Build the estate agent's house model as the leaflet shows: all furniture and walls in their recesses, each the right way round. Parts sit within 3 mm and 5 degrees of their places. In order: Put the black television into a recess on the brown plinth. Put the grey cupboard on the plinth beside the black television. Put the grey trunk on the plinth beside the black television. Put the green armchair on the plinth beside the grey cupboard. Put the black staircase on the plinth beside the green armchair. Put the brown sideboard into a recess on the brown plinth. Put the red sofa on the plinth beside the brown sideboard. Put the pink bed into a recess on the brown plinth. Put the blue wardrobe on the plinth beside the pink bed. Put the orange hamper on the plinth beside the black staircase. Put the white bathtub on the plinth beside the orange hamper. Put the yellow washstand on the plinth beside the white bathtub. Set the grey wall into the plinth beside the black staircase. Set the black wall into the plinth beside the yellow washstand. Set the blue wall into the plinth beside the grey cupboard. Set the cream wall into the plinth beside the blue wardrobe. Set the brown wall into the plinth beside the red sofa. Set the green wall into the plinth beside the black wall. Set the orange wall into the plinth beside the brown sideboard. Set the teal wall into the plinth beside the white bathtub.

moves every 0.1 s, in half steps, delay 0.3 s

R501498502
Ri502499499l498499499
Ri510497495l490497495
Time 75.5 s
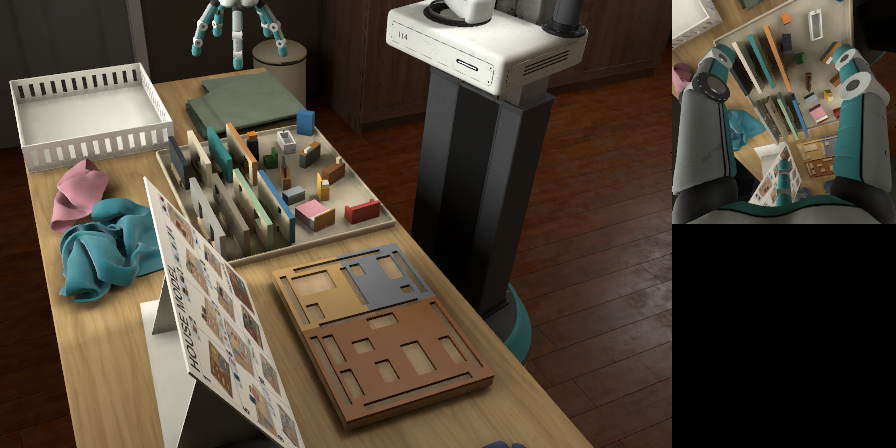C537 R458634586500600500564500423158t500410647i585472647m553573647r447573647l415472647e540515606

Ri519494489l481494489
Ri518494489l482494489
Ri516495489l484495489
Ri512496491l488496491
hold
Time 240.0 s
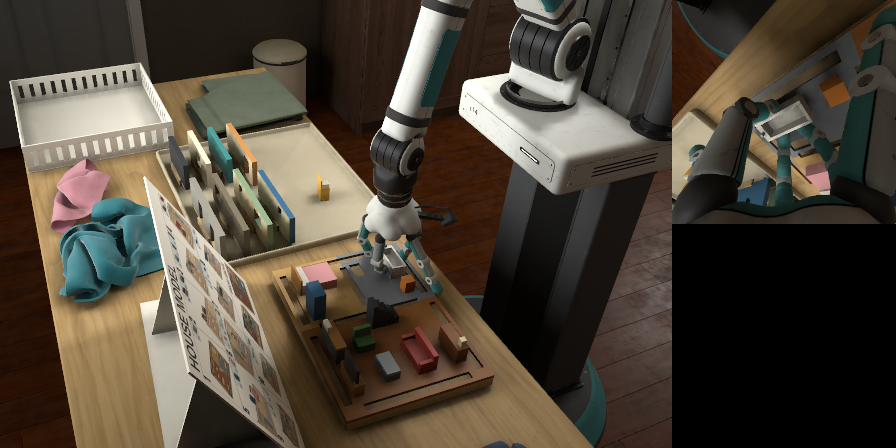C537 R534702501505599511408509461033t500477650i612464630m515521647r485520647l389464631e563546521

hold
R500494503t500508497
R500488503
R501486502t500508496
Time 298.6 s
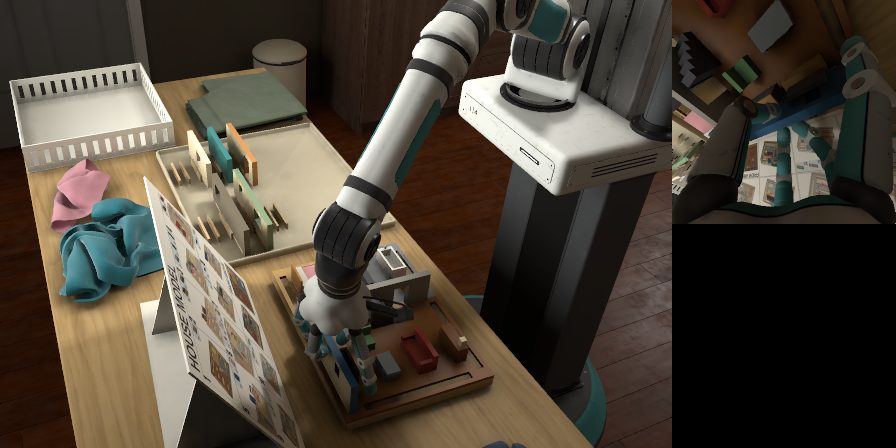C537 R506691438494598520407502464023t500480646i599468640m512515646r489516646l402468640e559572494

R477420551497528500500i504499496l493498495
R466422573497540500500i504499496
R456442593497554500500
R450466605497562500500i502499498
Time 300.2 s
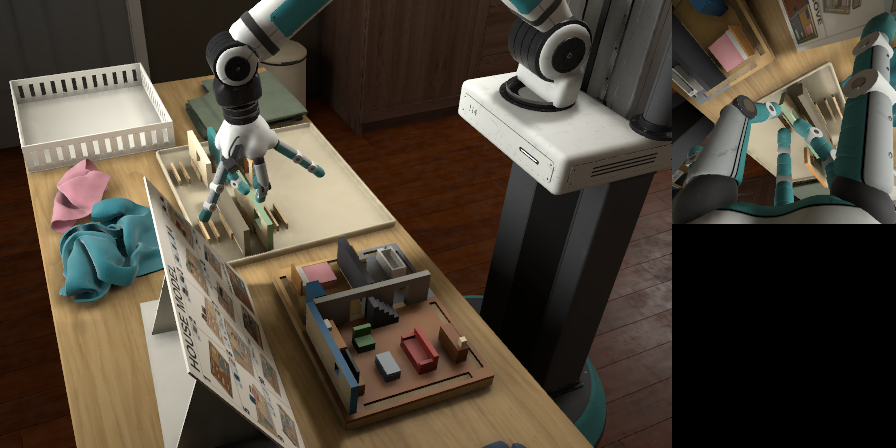C537 R469670513510599502463502593024t500480646i607465634m512516646r488516646l388464629e545553538

R448498612501564504500
R448498612502564506500
R450500611502564506500
R450500611504564505500
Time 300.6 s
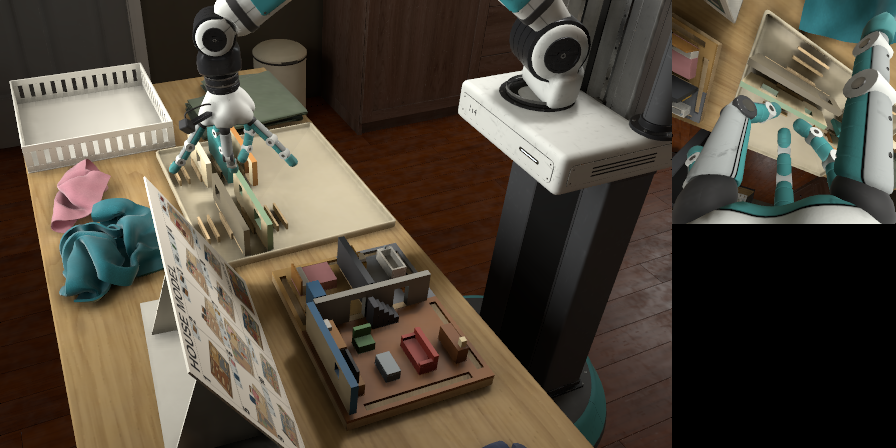C537 R456670538507600498511501599024t500480646i607465634m512516646r488516646l388464629e540556550

R450508611504564505500
R448520609504564505500
R450536605502560503500
R454550597504556502500
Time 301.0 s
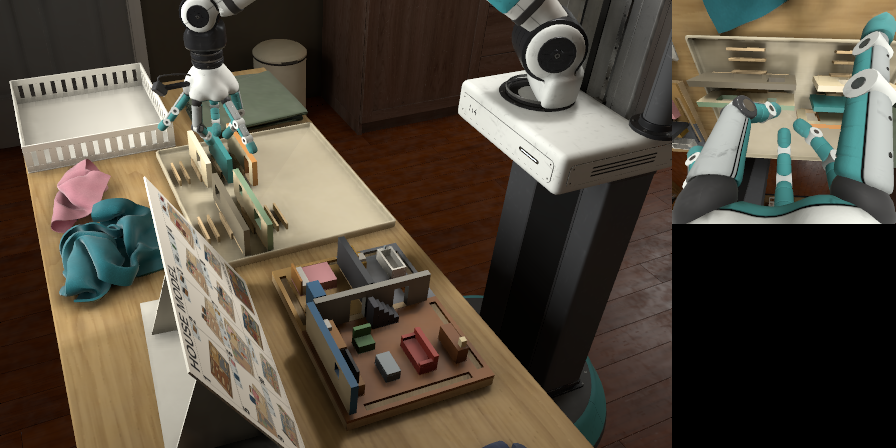C537 R444671562503600497557501582024t500480646i607465634m512516646r488516646l388464629e534562560

R464554577504546502500
R474548554504534502500
R486532531502520503500
R495516514502508503500
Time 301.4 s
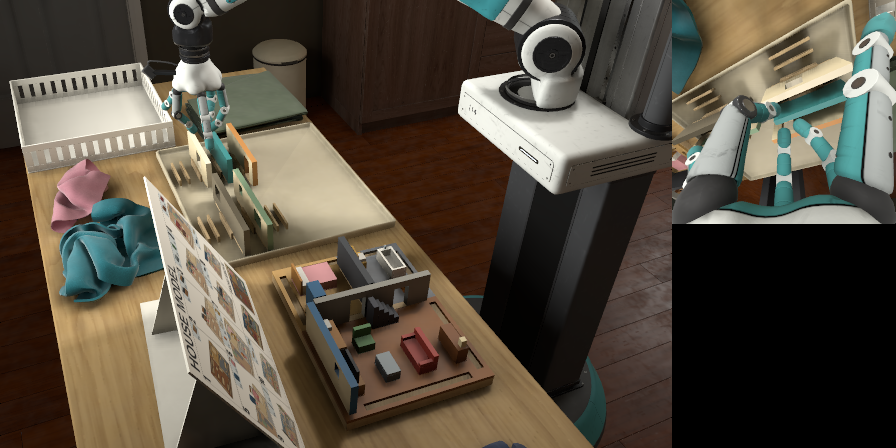C537 R434681583501600498586500551024t500480646i607465634m512516646r488516646l388464629e526576570

hold
R502498499
R502498499
hold
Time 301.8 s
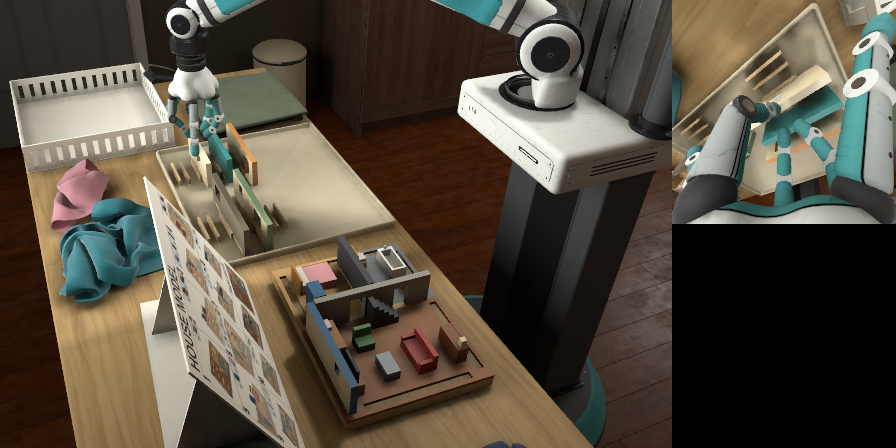C537 R432686588500600500591500542024t500480646i607465634m512516646r488516646l388464629e524581572

hold
hold
R503496498
hold
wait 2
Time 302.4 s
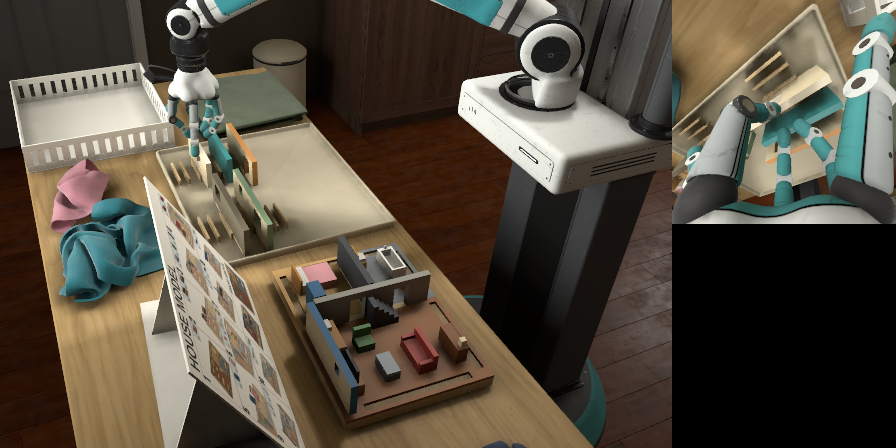C537 R432686588500600500590500543024t500480646i607465634m512516646r488516646l388464629e524581571

R503502498
R502508496
R502518496
R503528498
R503532498
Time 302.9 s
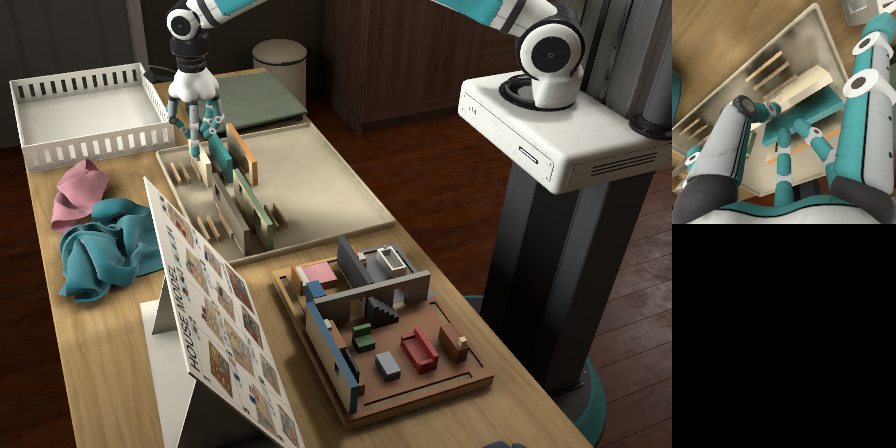C537 R432686587500600500590500543024t500480646i607465634m512516646r488516646l388464629e524581571

R502532499
R502522499
R503510500
hold
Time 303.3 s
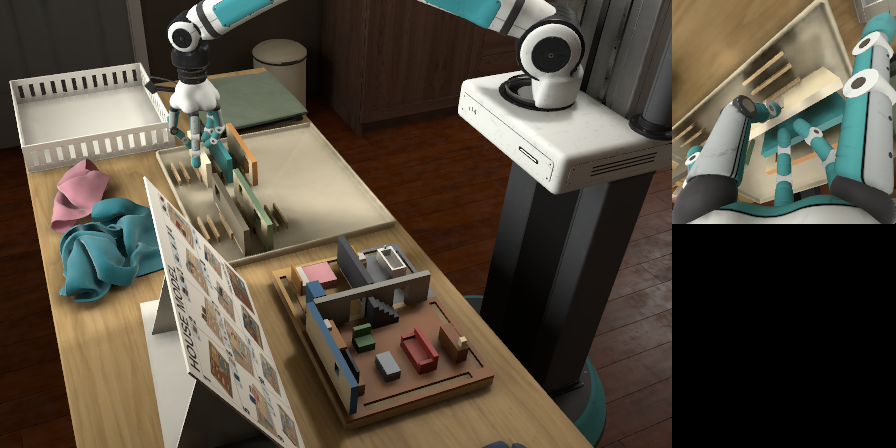C537 R432694587500600500590500543024t500480646i607465634m512516646r488516646l388464629e522585571

R503500500
hold
hold
Rt500501500i506498495m499499500r500499500
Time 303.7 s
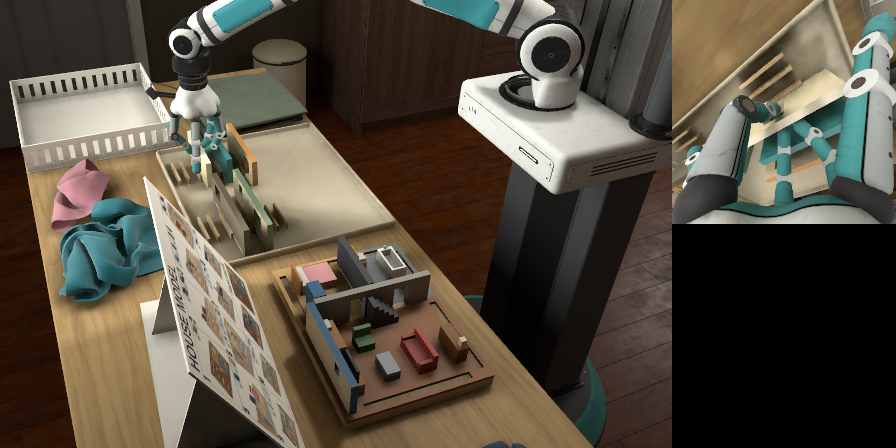C537 R432695587500600500590500543024t500480646i607465634m512516646r488516646l388464629e522586571

Rt500504500m497497500r502497500
hold
Rt500504500m497496500r503497500
Rt500504500m497496500r503496500
Rt500504500m497496500
Rt500504500m497496500r503496500
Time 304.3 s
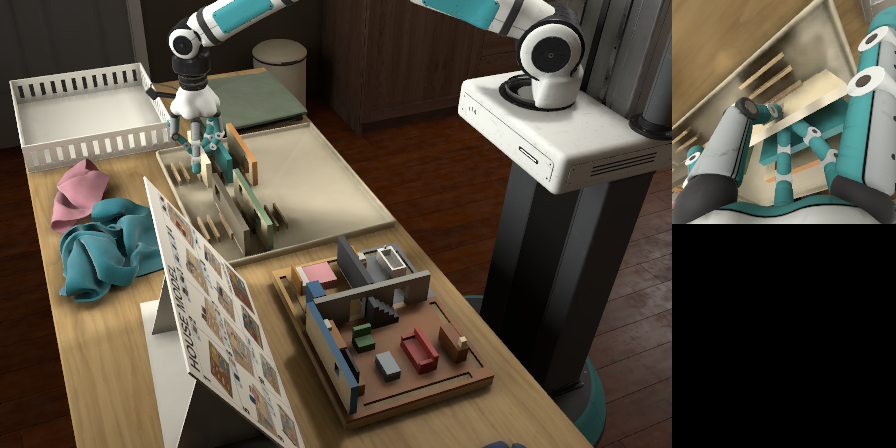C537 R432695587500600500590500543018t500484646i611464631m510514646r490514646l388464629e522586571

Rt500501500m500499500r500499500
Rt500506496i500500499m497494496r503495497l502500502
Rt500512492i497501502m494490492r506491493l506502505
Rt500516489i495502505m492487490r508488491
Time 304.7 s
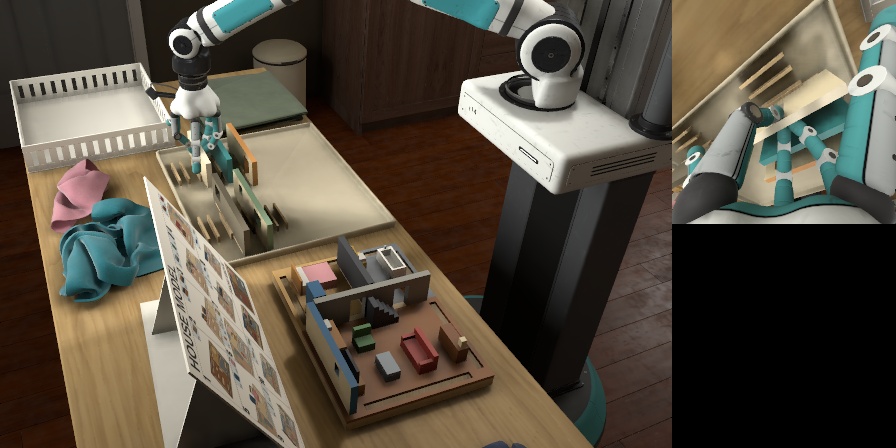C537 R432695587500600500590500543012t500486647i611464631m508511648r492512647l388464629e522586571

R502488499t500515491i495502504m492488492r507489492l506502505
R502474499i496501503l506502505
R503448500i496501503l506502505
R503426498500496500500i494502504l506502504
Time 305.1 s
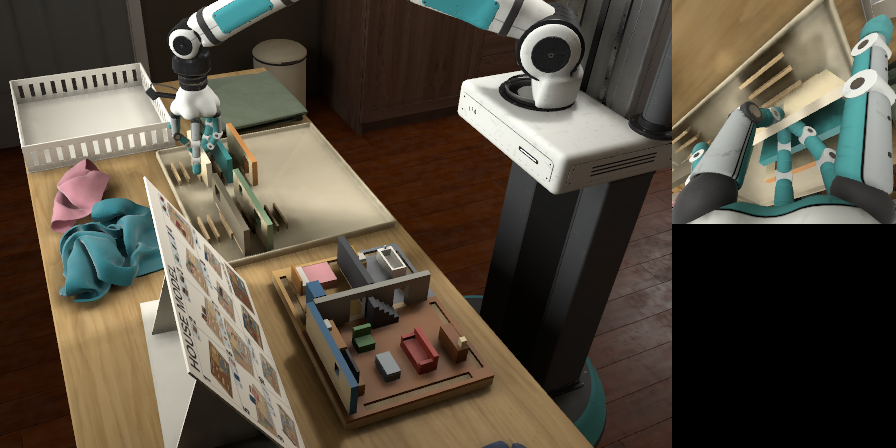C537 R432695587500600500590500543009t500488646i605466636m507510646r493510646l393465634e522586571

R507414492500486500500t500515491i496502503m493489492l506502504
R512418483500474500500
R516438472500456500500i497501502l506502503
R519462462500440500500
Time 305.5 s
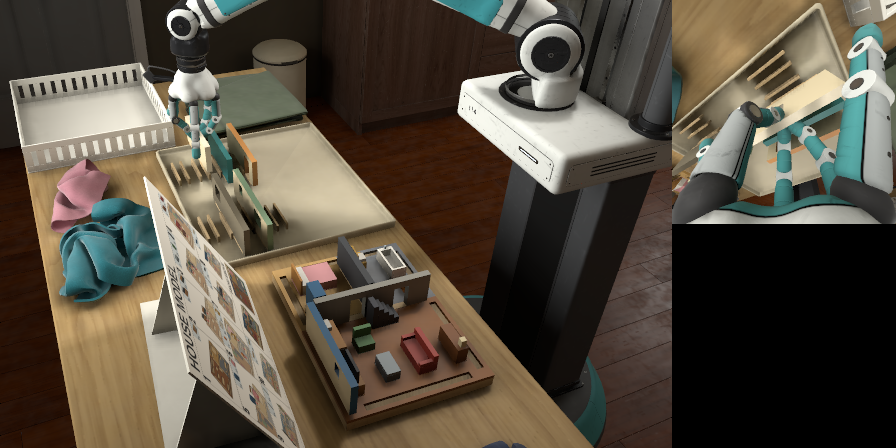C537 R432681586500600500588500547009t500487646i599468640m507510646r493510646l401468640e525578570

R524482456500430500500
R525492455500426500500l505501502
R527496453500424500500
R526498452500422500500
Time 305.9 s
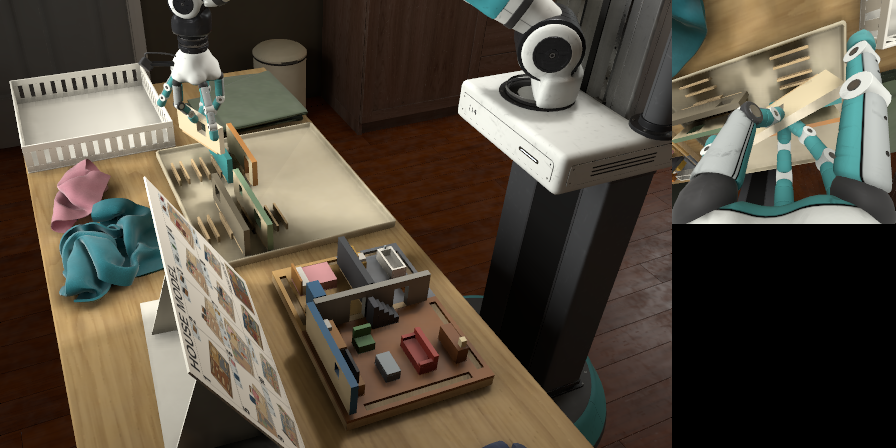C537 R436672579499600500561501579008t500487646i597469642m506510646r493510646l407470643e530569567

R526498452500422500500
R524496453500422500500
R525496455500424500500m494488493r506489493l501501501
R527498453500424500500
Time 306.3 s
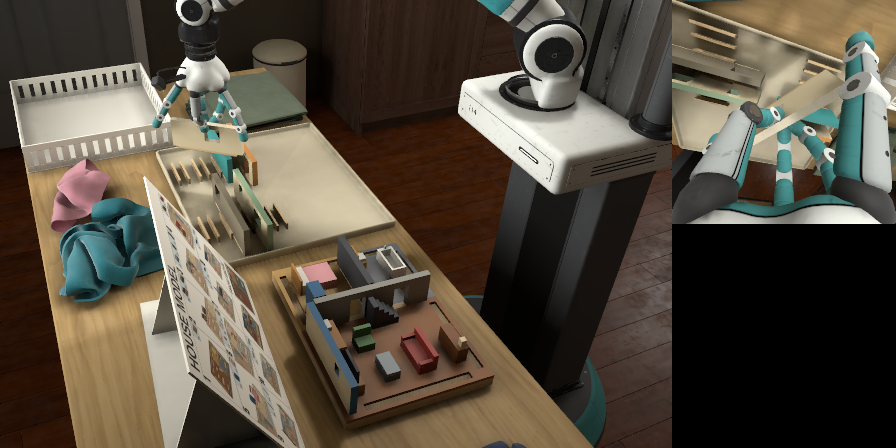C537 R441672568499600500507500600008t500487646i597469642m506510646r493510646l410470645e533563562

R527498453500422500500
R527496453499422498500
R525498455499424498500
R524498453500422500500
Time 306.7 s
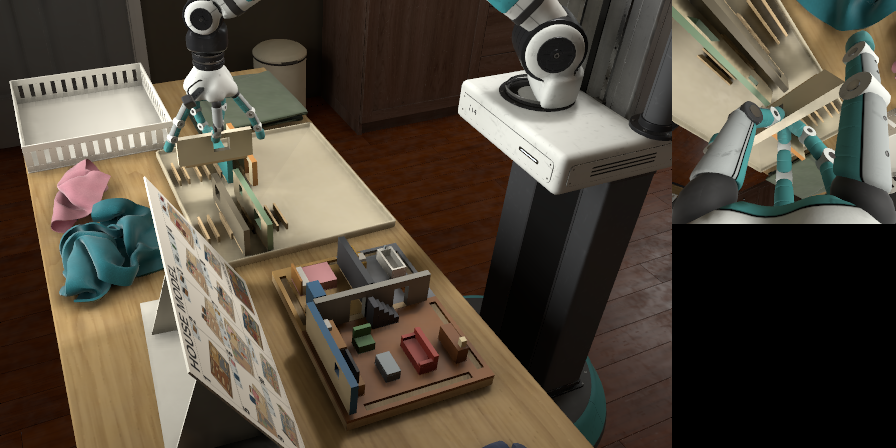C537 R447672558499600500450500586009t500487646i597469642m507510646r493510646l411471645e536559557

R525498455500422500500
R525496455500424500500
R525498455500424500500
R527498453500422500500
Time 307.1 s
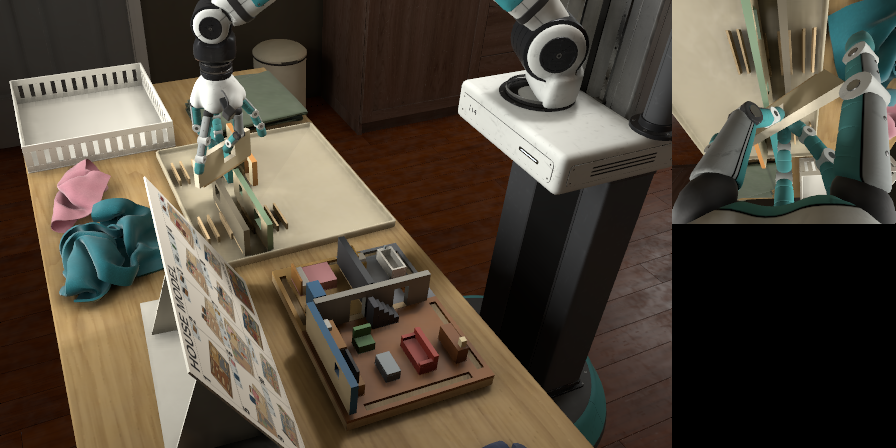C537 R452672547500600500410500544009t500487646i597469642m507510646r493510646l411471645e539556553

R525498455500422500500
R525498455499424498500
R525498455499424498500
R524496453498422501500
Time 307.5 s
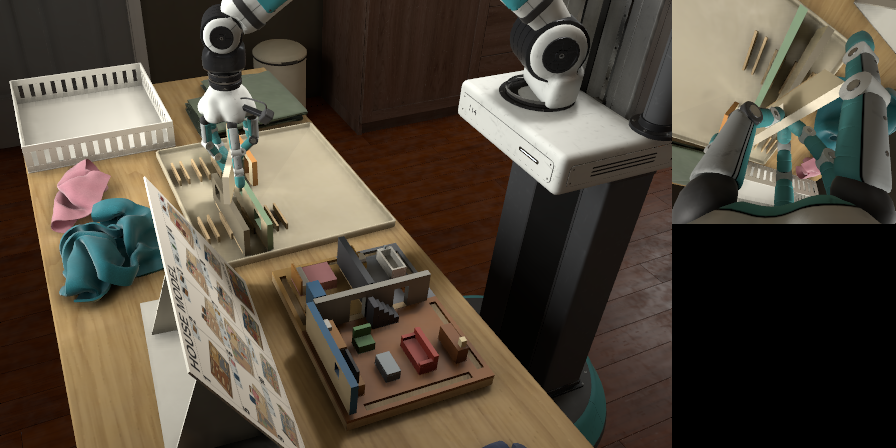C537 R457672537500600500401500486009t500487646i597469642m507510646r493510646l411471645e542553549

R525498455498422501500
R525498455500422500500
R525498455500422500500
R525498455500422500500
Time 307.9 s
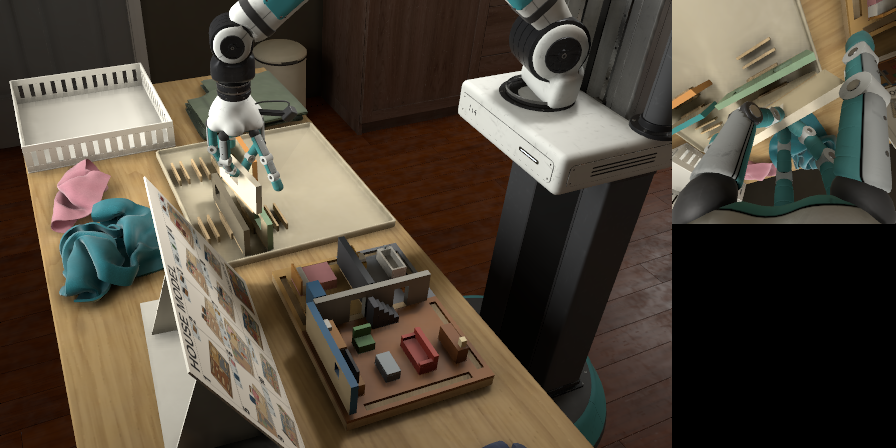C537 R463672527500600500426500433009t500487646i597469642m507510646r493510646l411471645e545551545

R525498455500424500500
R525498455500424500500m494487492r505489494
R525498455500422500500
R524496456498422501500
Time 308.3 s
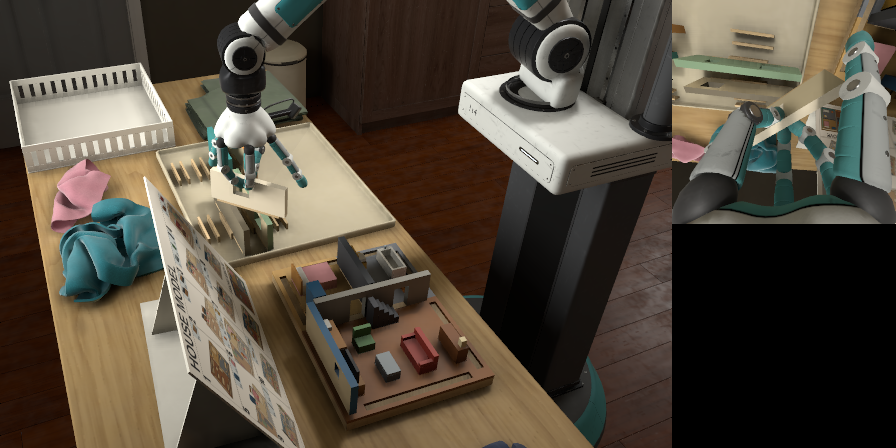C537 R468672516500600500476500403009t500487646i597469642m507510646r493510646l411471645e548549540

R524496456497424500500
R525498455499424498500
R525498455500422500500
R527498456500422500500
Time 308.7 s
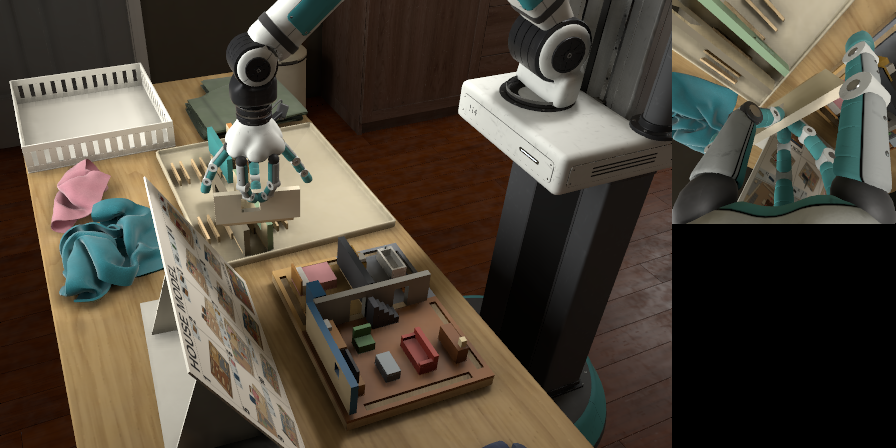C537 R473671506500600499534500406009t500487646i597469642m507510646r493510646l411471645e551548536

R527498456500422500500
R524498456498422501500
R524498456498424501500
R524498456500424500500
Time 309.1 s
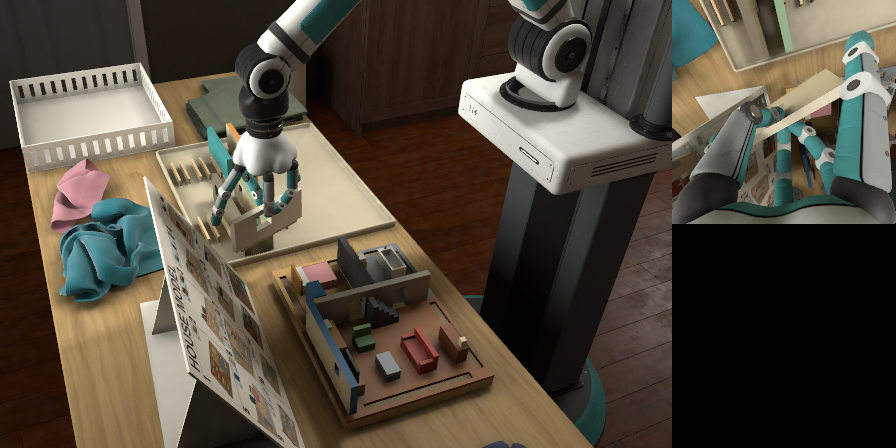C537 R479672496500600500581500442009t500487646i597469642m507510646r493510646l411471645e553548532

R524504456500424500500
R524516459498426501500
R520534464497436500500
R516550472499450498500
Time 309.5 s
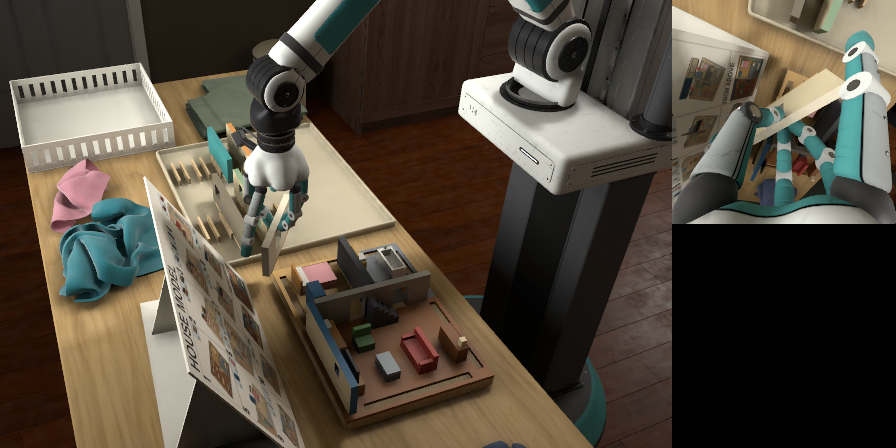C537 R484672485500600500600500496009t500487646i597469642m507510646r493510646l411471645e555549527

R512554483500468500500
R507548492498482501500
R504532499498492501500
R503516500
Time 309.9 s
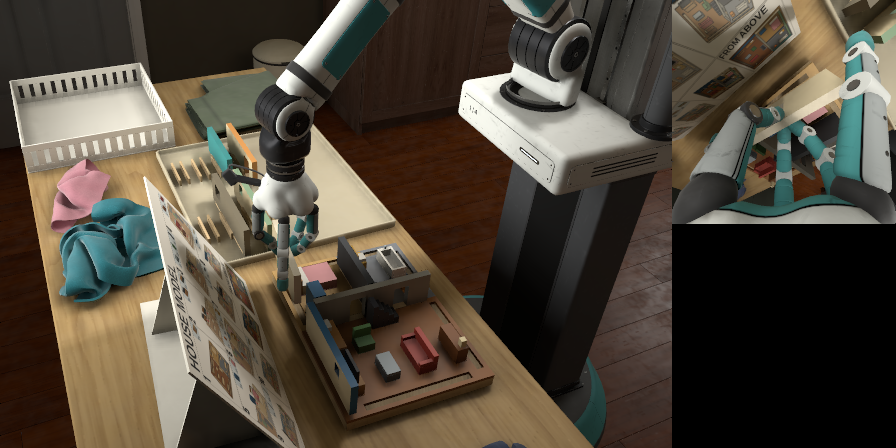C537 R488682479500600500594500535009t500487646i597469642m507510646r493510646l411471645e552553522

R501504502
hold
hold
R501498502500500500500m495487492r504489493
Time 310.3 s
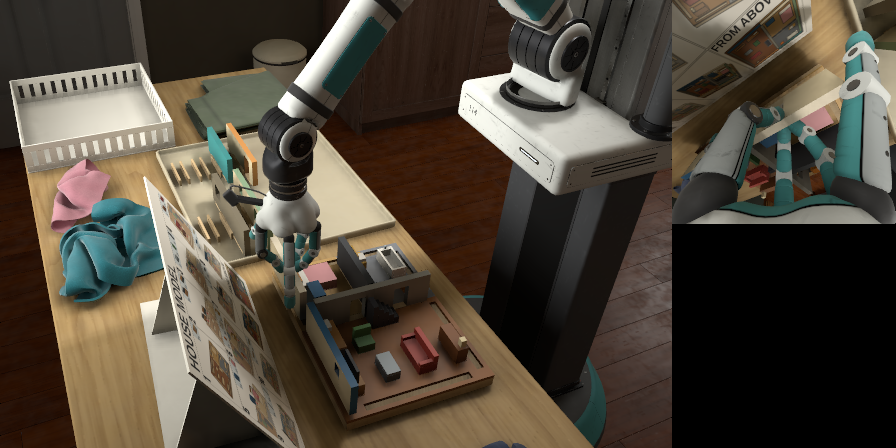C537 R488687478500600500592500538009t500487646i597469642m507510646r493510646l411471645e551555521

hold
R504500502
R508504501
R512506499
R512506499
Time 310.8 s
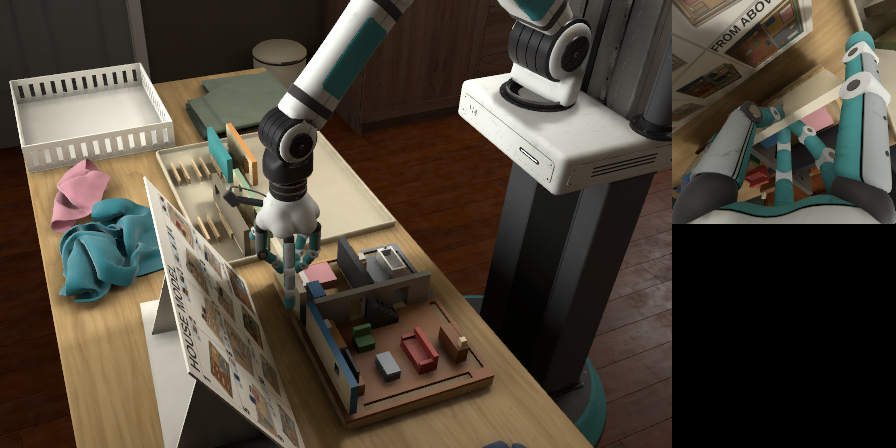C537 R488688478500600500592500538008t500487646i597469642m507510646r493510646l411471645e551555521

R510504500
hold
R504498502
hold
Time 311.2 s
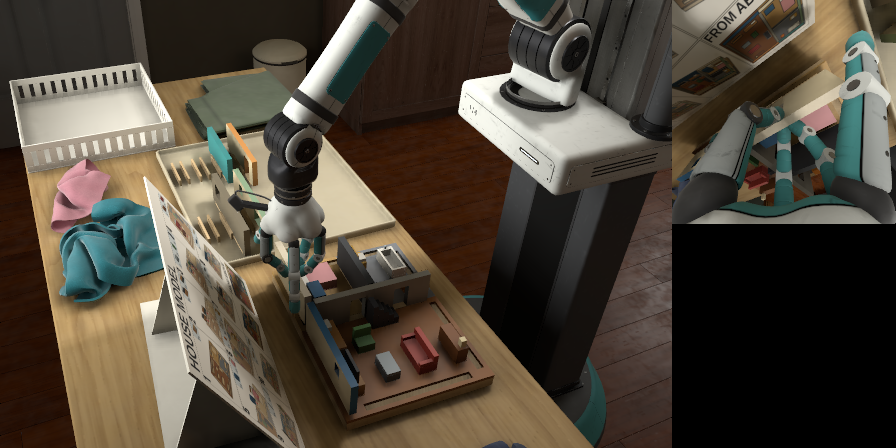C537 R491689477500600500592500538008t500487646i597469642m507510646r493510646l411471645e551556520

R501498502
hold
hold
hold
R501498504
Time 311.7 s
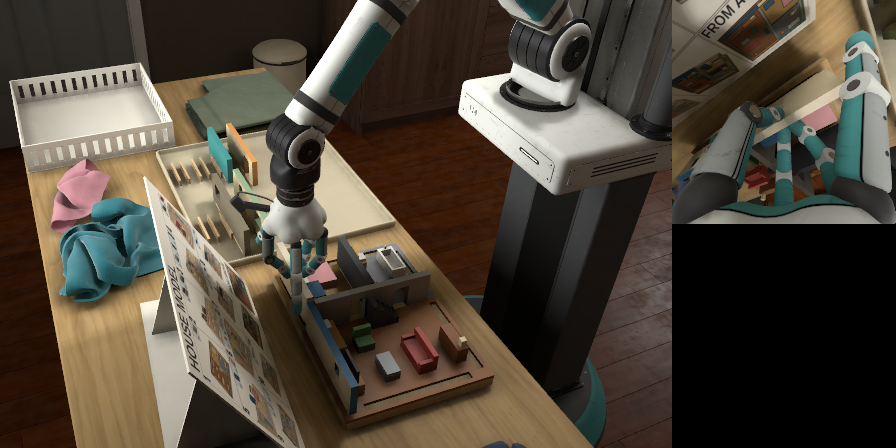C537 R491689477500600500592500538008t500487646i597469642m507510646r493510646l411471645e551556520

R499498506
hold
hold
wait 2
R501500502
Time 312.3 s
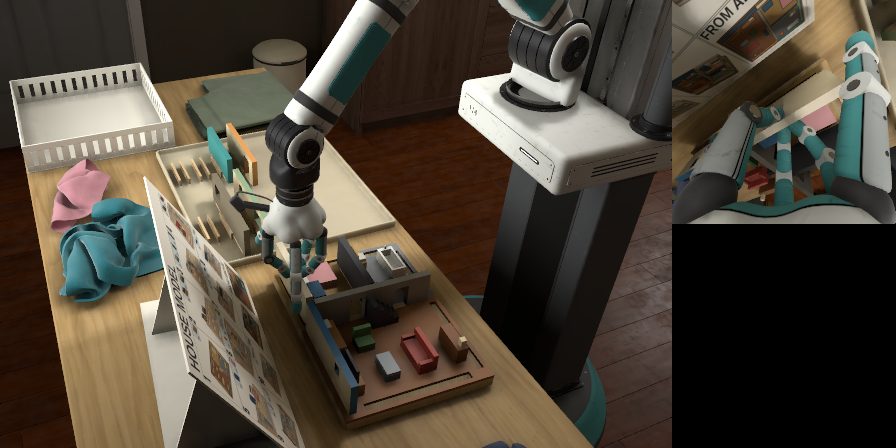C537 R491690477500600500592500538008t500487646i597469642m507510646r493510646l411471645e551556520

hold
hold
R501498504t500516490
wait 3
R500494503496500501500
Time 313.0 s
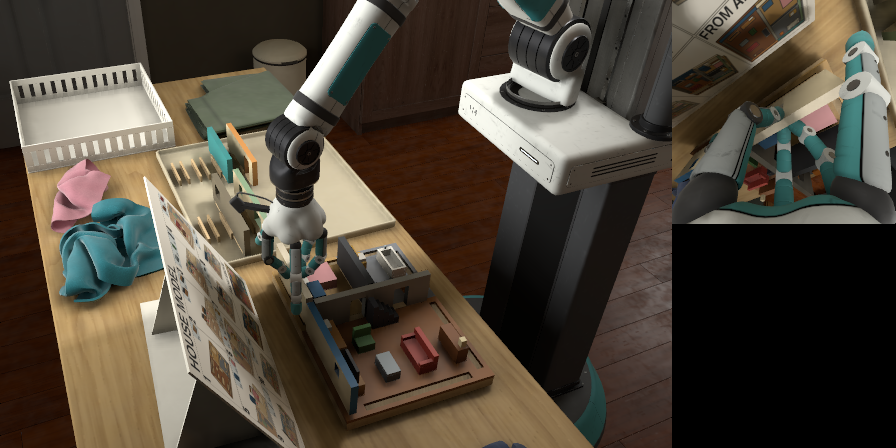C537 R491690478500600500592500538008t500487646i597469642m507510646r493510646l411471645e551556520

R501492504492502499500
R502496506492502499500
R501502504
R500502503
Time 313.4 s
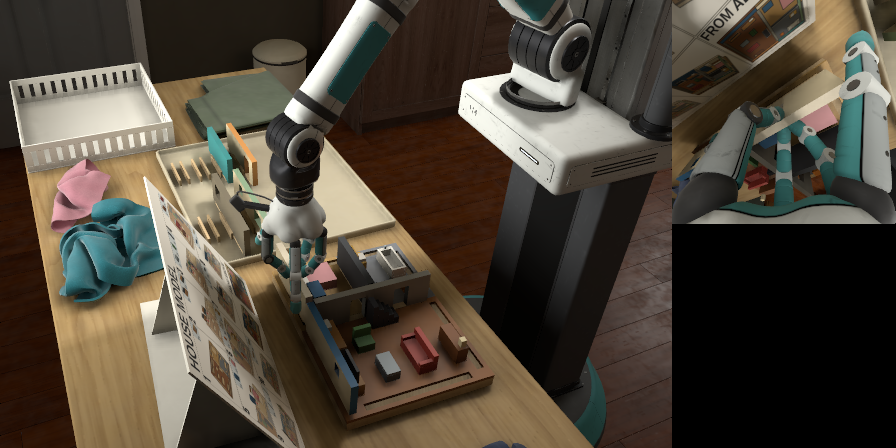C537 R491689478500600497593501538008t500487646i597469642m507510646r493510646l411471645e551555521

R501504502
hold
R500502503503500500500
R501502502507500502500
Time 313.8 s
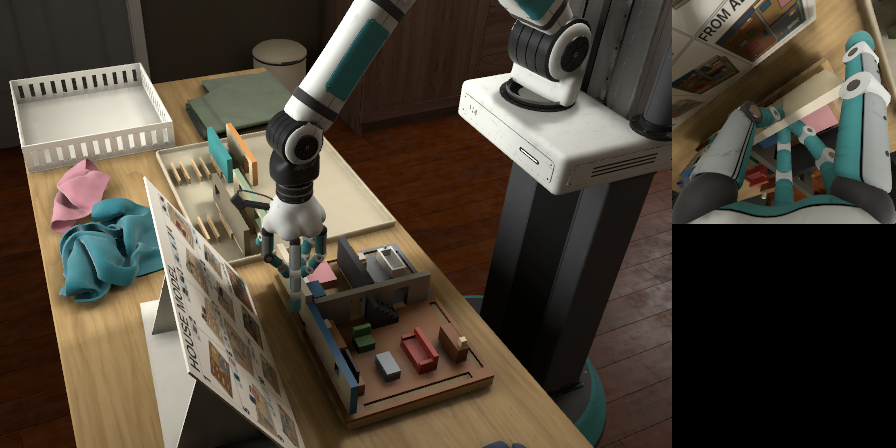C537 R491690478500600495593502537008t500487646i597469642m507510646r493510646l411471645e550555521

R503502498508500504500
R503504498505500503500
R502504499
R501500502501500502500
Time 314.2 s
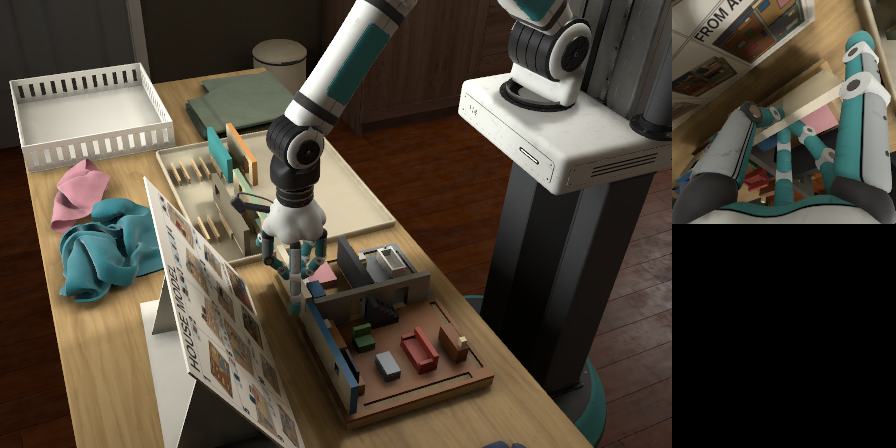C537 R491691478499600499593502537008t500487646i597469642m507510646r493510646l411471645e551556520

hold
hold
R501500502t500512493m497491495r502492496
R501502502t500504498m499497499r501497499
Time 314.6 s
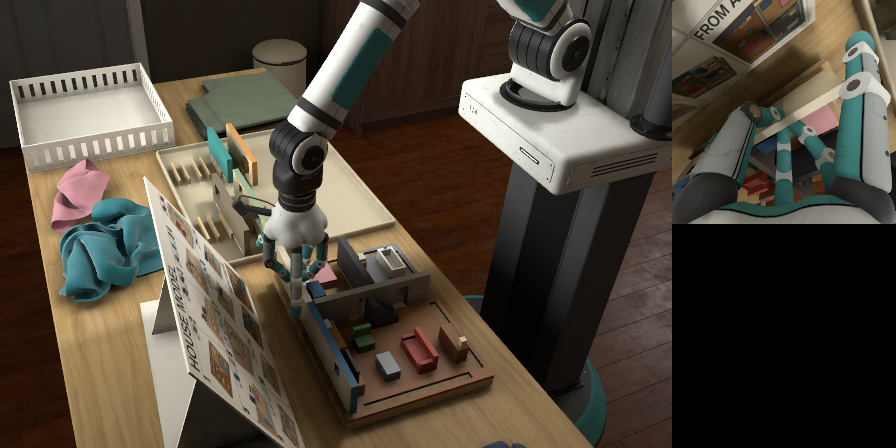C537 R491692477497600500593502537009t500487646i597469642m507510646r493510646l411471645e551556519

Rt500499500m500501500r500501500
R501500504
R501498504t500499500m501501500r499501500
R501494502
R501492502t500497499m502502499r498502499
R501490502t500495500i505498496m504504500r497504500l492497496
R501486504500502500500i509497494l485495492
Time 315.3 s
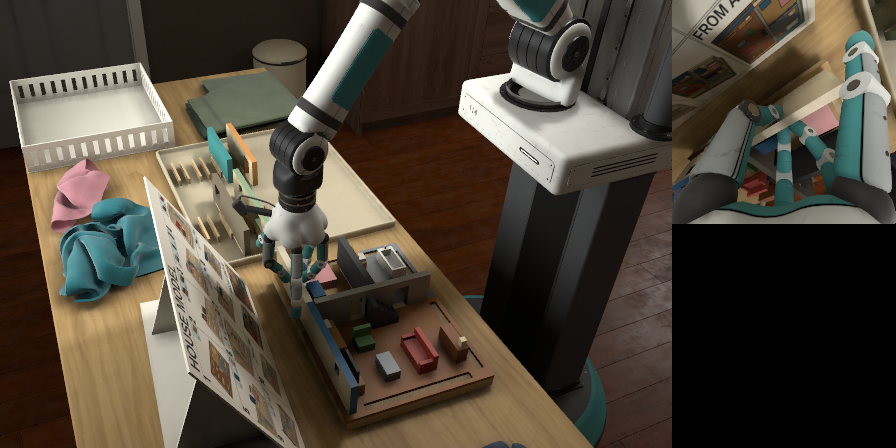C537 R491692477498600500593502537013t500485647i597469642m508512647r492512646l411471645e551556519

R498478507500506500500i510497493l485495491
R493456513499518498500i510497492l489496492
R487434523499532498500i507498494r499501500l495498495
R480426533500548500500l495498496
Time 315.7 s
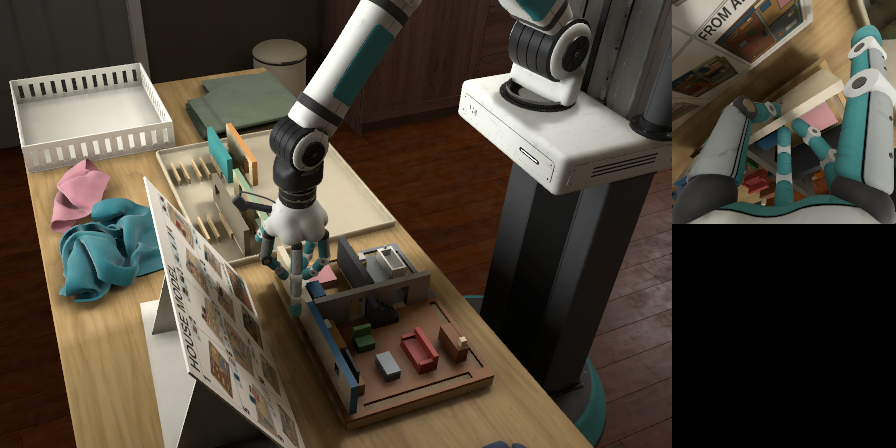C537 R491689478498600500593502535022t500480647i604466637m511515647r489515646l398467638e552555520

R478434540499560498500
R475458545497568500500i504499496l494498495
R473480549497572500500
R471492551499574498500i504498496l496499496
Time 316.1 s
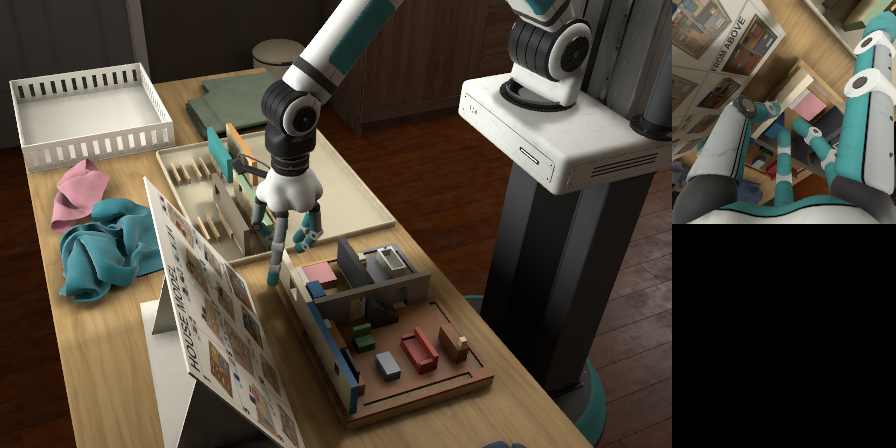C537 R487675484498600500600502502024t500480647i608465633m512516647r489516646l394465635e555548527

R470496549500574500500l496499496
R471500548498572501500
R474500548498572501500l497499498
R474498551498574501500i504499496
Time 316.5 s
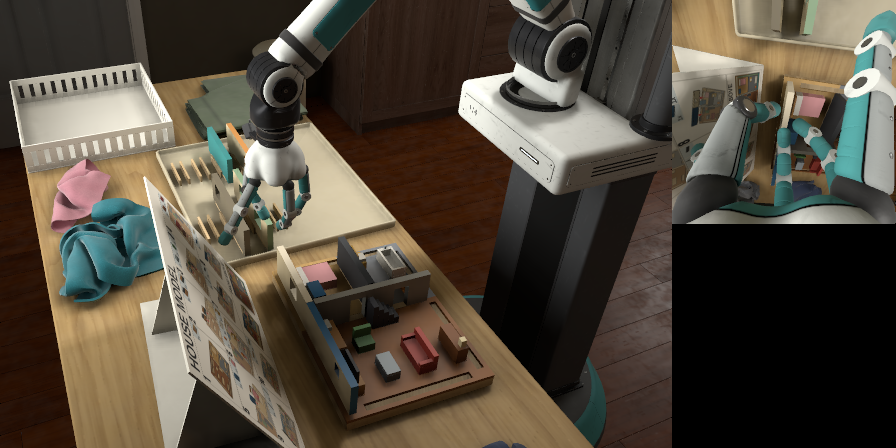C537 R480672494499600499585501448024t500480647i609464632m512516647r488516646l391464633e554548532

R473498549500574503500l496499497
R471498548500574503500
R471498548498574501500i503499497
R473498549500574503500
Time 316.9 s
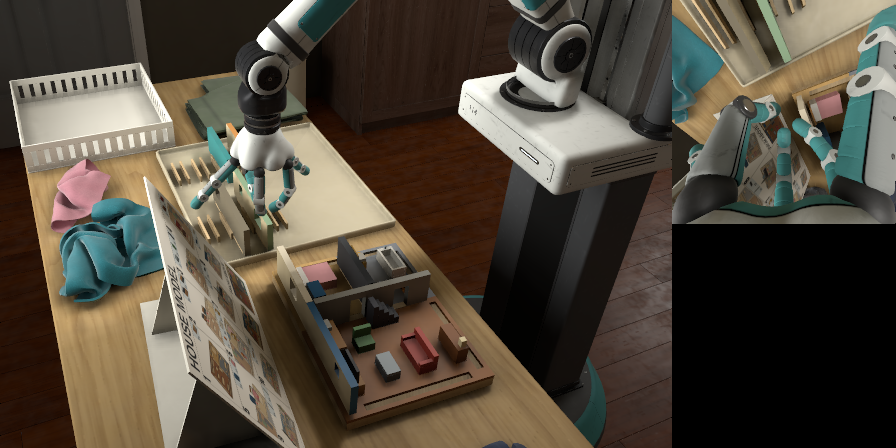C537 R474672505497600499545501410024t500480647i611464631m512516647r488516646l389464630e551548536

R473498549500574503500
R471498548500574503500
R471500548501574502500
R473504549501574502500
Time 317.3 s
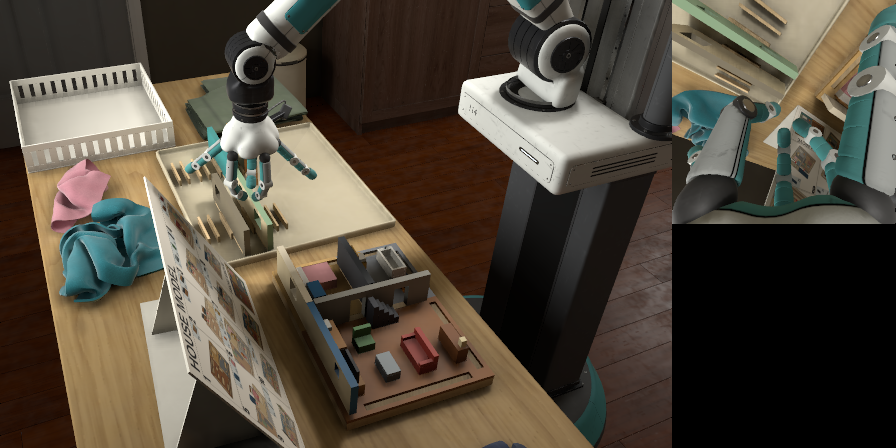C537 R467672515496600501489500401024t500480647i611464631m512516647r488516646l388464630e549549540

R473512549501572502500
R473526547501570502500
R476542541501566502500
R480548533501552502500
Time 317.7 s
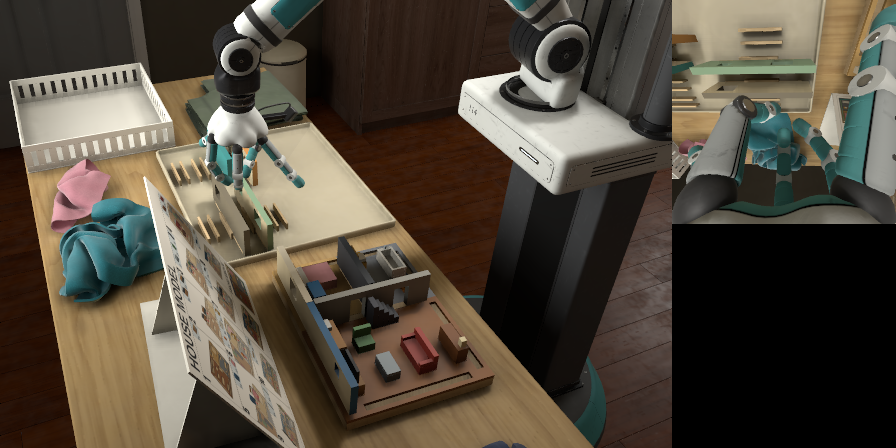C537 R461674526496600504438500422024t500480647i611464630m512516647r488516646l388464630e544552543

R484544525501538502500
R492530516501522502500
R498514507500510503500
R502504503
